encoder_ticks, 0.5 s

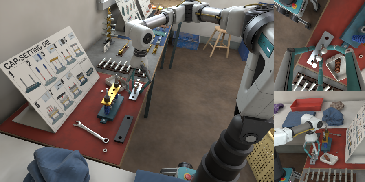R joints 82 54 -92 108 -101 81 -126, 463 -196 12, 0 0 -100, 100 0 0, 48, tips 0 -23 198, 26 22 199, -26 22 199. Torso joints 312. Base. Camera 313 574 597, 15 -79 -60, -96 -25 9
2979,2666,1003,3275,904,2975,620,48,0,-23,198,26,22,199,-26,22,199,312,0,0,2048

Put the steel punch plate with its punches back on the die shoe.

3010,2672,1023,3291,935,3014,623,33,0,4,189,20,5,197,-21,5,197,312,0,0,2048
